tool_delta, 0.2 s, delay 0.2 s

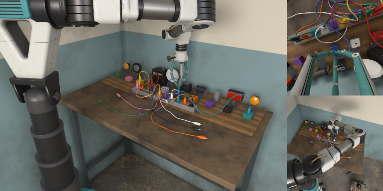R 193 524 1151, 0 100 0, -6 0 100, 0, tips 0 -5 200, 4 3 200, -9 6 200. Base. Camera 608, -1 46 89, 100 1 0

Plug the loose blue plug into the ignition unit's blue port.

R500497512500500500499t500509497i490494496m510492496 B500500500
